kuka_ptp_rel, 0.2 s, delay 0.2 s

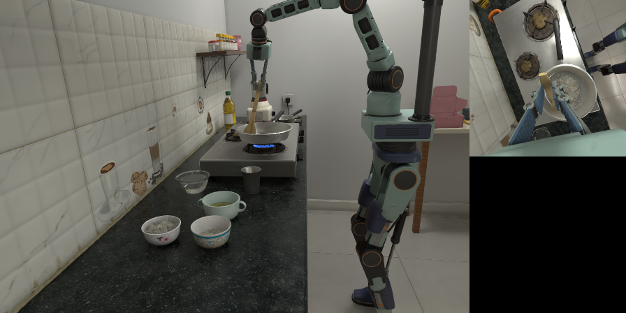R joints -46 29 -53 83 9 73 -89, 556 19 369, 9 -25 -97, -99 8 -11, 20. Torso joints 444. Base. Camera 333 1489 501, 22 -93 -29, -97 -21 -6

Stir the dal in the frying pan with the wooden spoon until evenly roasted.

PTP_REL {A1 -0.38, A2 0.53, A3 -1.14, A4 -0.14, A5 0.07, A6 4.32, A7 -3.72}
GRIP(0.0)
